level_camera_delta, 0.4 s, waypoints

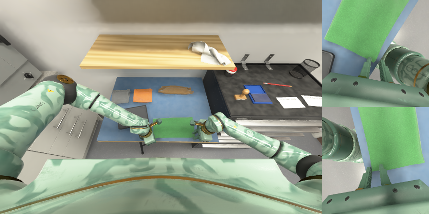R 206 647 198, -25 97 0, 1 0 100, 22. L -44 646 182, 25 97 0, 32 -8 -94, 24. Base. Head 0 58. Camera 1486, 0 85 53, 100 0 0

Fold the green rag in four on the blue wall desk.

R498483497501499500503 L501483498501500500503 B500500500
